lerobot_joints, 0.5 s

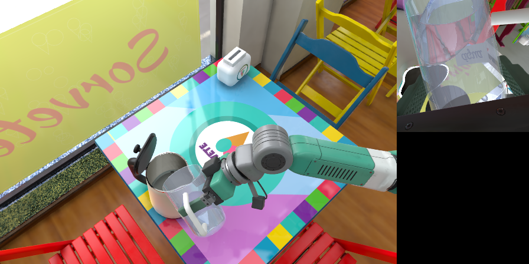R joints -39 51 81 94 -31 -54 13, 641 -165 1028, 67 -33 -66, 72 49 49, 95. Torso joints 288. Base. Camera 755 38 1677, -31 -43 -85, -77 64 -4
{"j1.pos": -39.0, "j2.pos": 51.4, "j3.pos": 81.5, "j4.pos": 94.0, "j5.pos": -30.9, "j6.pos": -54.4, "j7.pos": 13.3, "grip.pos": 86, "t1.pos": 288.0, "forward.pos": 0.0, "left.pos": 0.0, "turn_left.pos": 0.0}

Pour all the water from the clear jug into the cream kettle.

{"j1.pos": -28.2, "j2.pos": 57.4, "j3.pos": 83.4, "j4.pos": 90.9, "j5.pos": -22.7, "j6.pos": -68.9, "j7.pos": 11.0, "grip.pos": 74, "t1.pos": 288.1, "forward.pos": -0.2, "left.pos": 0.0, "turn_left.pos": 0.0}
